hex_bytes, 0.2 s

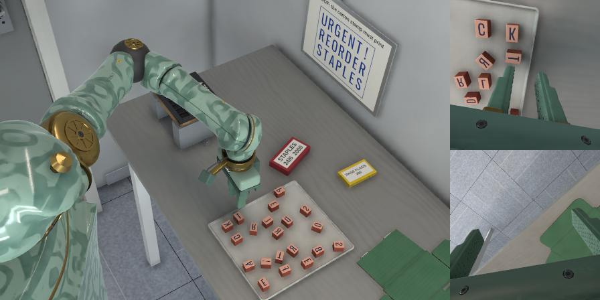R 106 804 144, 0 100 0, 2 0 100, 110. L 31 994 742, 0 100 -1, -45 1 89, 27. Base. Camera 1066, 0 75 66, 100 0 0

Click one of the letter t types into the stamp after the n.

80080080080080080000081A7708687FE7E56D9C14800800800
